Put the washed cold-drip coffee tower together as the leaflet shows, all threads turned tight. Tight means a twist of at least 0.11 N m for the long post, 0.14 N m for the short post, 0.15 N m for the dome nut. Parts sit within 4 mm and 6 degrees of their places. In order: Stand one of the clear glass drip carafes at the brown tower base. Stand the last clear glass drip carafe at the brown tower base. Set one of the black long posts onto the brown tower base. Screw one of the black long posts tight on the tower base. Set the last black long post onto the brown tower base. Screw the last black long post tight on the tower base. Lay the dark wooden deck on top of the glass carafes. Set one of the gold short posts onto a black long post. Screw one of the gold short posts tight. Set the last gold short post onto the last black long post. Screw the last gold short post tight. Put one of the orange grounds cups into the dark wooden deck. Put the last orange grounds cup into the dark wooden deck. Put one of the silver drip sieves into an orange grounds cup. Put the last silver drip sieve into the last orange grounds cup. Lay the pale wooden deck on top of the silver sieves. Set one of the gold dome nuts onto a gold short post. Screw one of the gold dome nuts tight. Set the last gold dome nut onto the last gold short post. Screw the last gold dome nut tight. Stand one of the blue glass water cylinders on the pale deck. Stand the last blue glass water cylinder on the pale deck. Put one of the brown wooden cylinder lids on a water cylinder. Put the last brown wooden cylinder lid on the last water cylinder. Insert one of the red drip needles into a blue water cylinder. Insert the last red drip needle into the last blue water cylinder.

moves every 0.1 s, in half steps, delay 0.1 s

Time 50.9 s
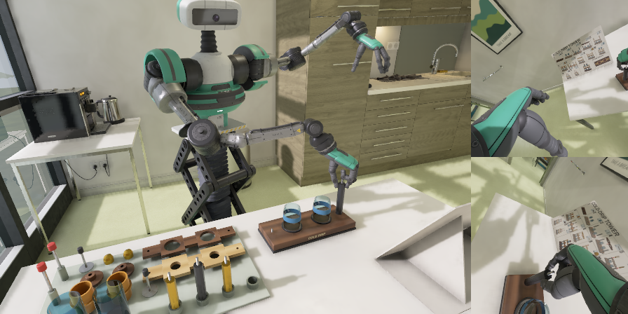C523 R580606438500600498598500480007t516531625i517562626m506545569r490542562l478540556e472563446 L629526526500600500438500578096t515512623i521394624m504394625r487393622l472396602e572516606

Rt502495499i498504499
Rt499497499i501503499
Rt492499500i507501500
Rt487503500i513498500
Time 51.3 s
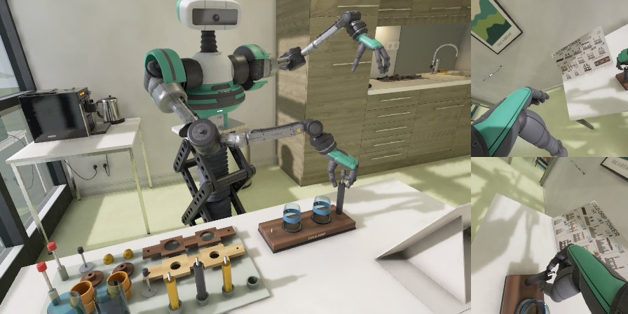C523 R580606439500600498598500480013t517527624i516566625m506545569r490542562l478540556e472563446 L629526526500600500438500578096t515512623i521394624m504394625r487393622l472396602e572516606

Rt486506500i514494500
Rt492508500i508493500
Rt501511499i499489498
Rt510515498i493484496
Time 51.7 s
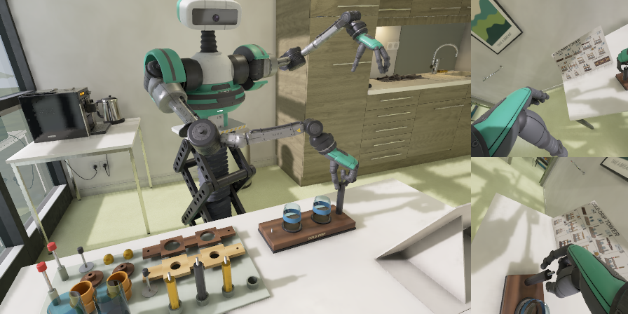C523 R580606438500600498598500480004t503533624i530560626m506545569r490542562l478540556e472563446 L629526526500600500438500578096t515512623i521394624m504394625r487393622l472396602e572516606

Rt513516497i492483494
Rt514511498i493487495
Ri493487494
Rt515512496
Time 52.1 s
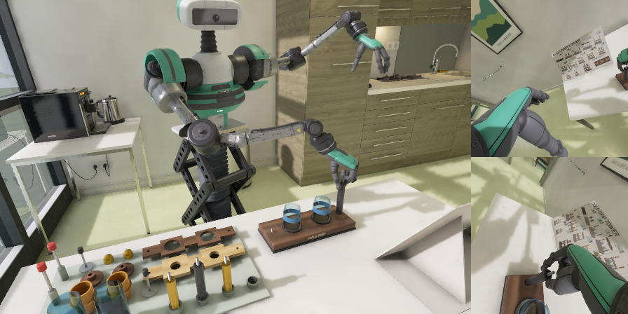C523 R580605438500600498598499480001t506536625i528558626m506545569r490542562l478540556e472563446 L629526526500600500438500578096t515512623i521394624m504394625r487393622l472396602e572516606

Rt514514495i493485493
Rt513515494
Rt513517494i494483493
Rt511518493i496482493
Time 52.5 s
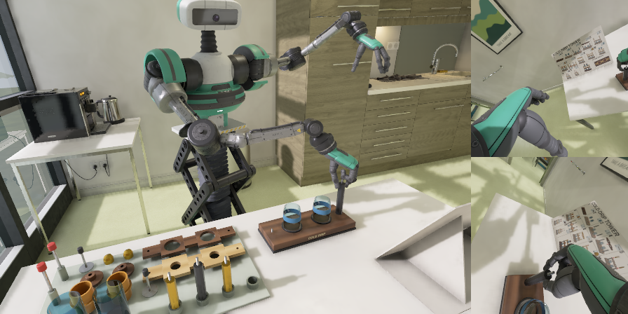C523 R580606438500600498598500480006t511532625i522561626m506545569r490542562l478540556e472563446 L629526526500600500438500578096t515512623i521394624m504394625r487393622l472396602e572516606

Rt510519493
hold
Rt502499499i498501499
Rt501496500i498504500
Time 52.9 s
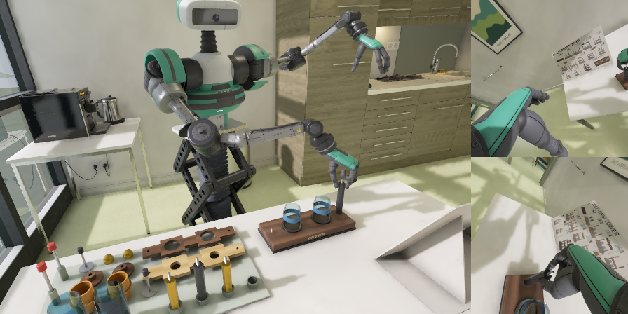C523 R580606438500600498598500480007t518531625i516562626m506545569r490542562l478540556e472563446 L629526525500600500438500578096t515512623i521394624m504394625r487393622l472396602e572516606

Rt500496500i500504500
Rt495498500i505503500
Rt489501500i511499500
Rt485505500i513495500
